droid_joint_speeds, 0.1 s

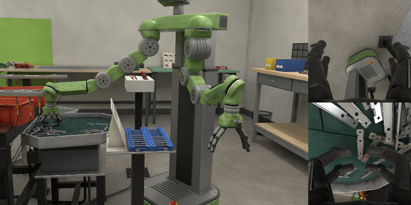R joints 29 50 -6 42 130 98 139, 562 -558 16, -9 -33 -94, 96 -26 0, 21, tips 19 -18 130, 18 19 130, -18 19 130, -18 -19 130. L joints 64 -26 78 59 58 -145 140, 245 539 114, 0 0 -100, 83 -56 0, 126, tips 18 74 147, 18 -74 147, -18 -74 147, -18 74 147. Torso joints 534. Base. Camera 1234 1228 514, -63 -75 -18, -77 64 2

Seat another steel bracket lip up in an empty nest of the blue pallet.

[0.01, 0.10, -0.07, -0.18, 0.07, -0.20, 0.13, 0.89, 0.000, 0.009, 0.006, 0.000, -0.010, 0.000, 0.000, 0.000, 0.000, 0.000, 0.000, 0.000, 0.00, -0.01, 0.00, 0.00, 0.00, 0.00, 0.00, 0.00, 0.000, 0.000, 0.000, 0.000, 0.000, 0.000, 0.000, 0.000, 0.000, 0.000, 0.000, 0.000, 0.000, 0.000, 0.000, 0.00]
